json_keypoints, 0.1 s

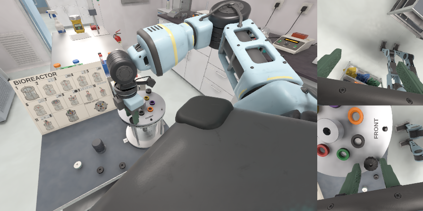R 416 -236 236, 1 0 -100, -99 15 -1, 39. L 308 411 386, 0 0 -100, 0 -100 0, 110. Base. Head -49 45. Camera 132 -61 620, 46 -53 -71, -76 -65 0
{"right": {"points": [415.1, -236.4, 356.2, 444.8, -240.7, 236.3, 386.8, -232.2, 236.0]}, "left": {"points": [308.1, 410.9, 506.1, 308.3, 345.7, 386.2, 308.1, 475.7, 386.0]}, "base": [0.0, 0.0, 0.000], "head": [-0.857, 0.793]}

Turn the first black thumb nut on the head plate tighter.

{"right": {"points": [420.0, -246.8, 376.2, 450.1, -246.4, 256.3, 391.4, -247.0, 256.0]}, "left": {"points": [308.1, 410.7, 506.1, 308.3, 345.5, 386.2, 308.1, 475.5, 386.0]}, "base": [0.1, 0.0, 0.000]}
